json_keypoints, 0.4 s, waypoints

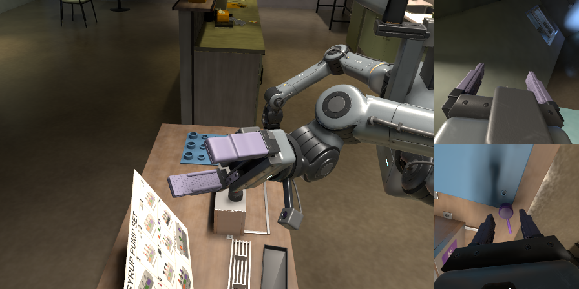R 436 -454 847, -1 0 -100, -77 -63 0, 54. L 434 585 1490, 64 74 22, 55 -25 -80, 94. Base. Camera 323 923 1748, 21 -82 -53, -96 -27 3
{"right": {"points": [436.7, -454.1, 967.1, 464.4, -430.7, 847.0, 407.5, -477.3, 847.3]}, "left": {"points": [356.8, 496.3, 1463.7, 465.3, 570.5, 1444.6, 402.2, 598.6, 1535.3]}, "base": [0.0, 0.0, 0.000]}

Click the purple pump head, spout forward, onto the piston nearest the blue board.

{"right": {"points": [438.9, -453.7, 925.3, 466.6, -430.4, 805.2, 409.8, -477.0, 805.5]}, "base": [0.0, -0.1, 0.000]}
